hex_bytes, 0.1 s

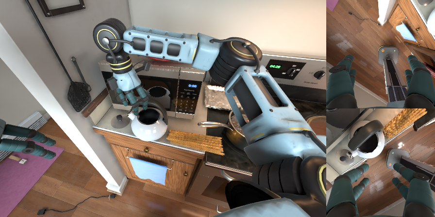R -100 320 349, 11 99 -3, 66 -10 -75, 51, tips 19 -32 131, 19 35 131, -19 35 131, -19 -35 131. L -320 281 126, 0 100 1, 87 0 50, 112, tips 19 66 131, 19 -66 131, -19 -66 131, -19 66 131. Camera 579, 0 70 72, 100 0 0

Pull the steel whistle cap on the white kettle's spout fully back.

7E26FA84E7F28957A792F8007F280080080E80180080E8018007F28017C37DB7FD800800800000800800800800800800800800800800800800
